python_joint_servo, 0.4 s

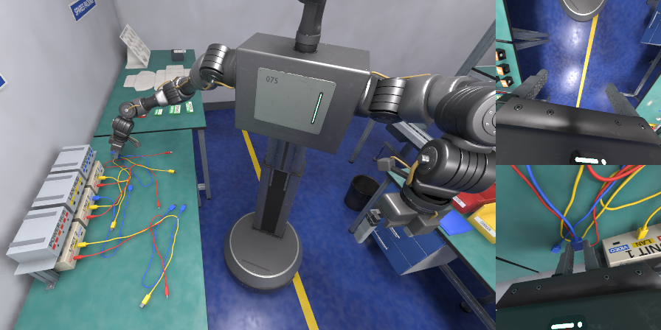R joints -35 45 44 65 -41 -30 79, 152 -834 57, 19 -41 -89, 91 42 0, 19. L joints 133 44 -118 133 -73 25 -157, 402 293 452, 0 0 -100, -48 88 0, 110. Torso joints 927. Camera 735 75 883, -67 -21 -71, -35 93 5
right.servo_j([-0.616, 0.788, 0.773, 1.134, -0.723, -0.523, 1.380])
right.gripper.move(0.019)
left.servo_j([2.324, 0.774, -2.053, 2.315, -1.270, 0.428, -2.735])
left.gripper.move(0.110)
torso.move(0.927)

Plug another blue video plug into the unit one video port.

right.servo_j([-0.419, 0.826, 0.590, 1.044, -0.686, -0.507, 1.267])
right.gripper.move(0.000)
left.servo_j([2.325, 0.774, -2.053, 2.316, -1.270, 0.428, -2.734])
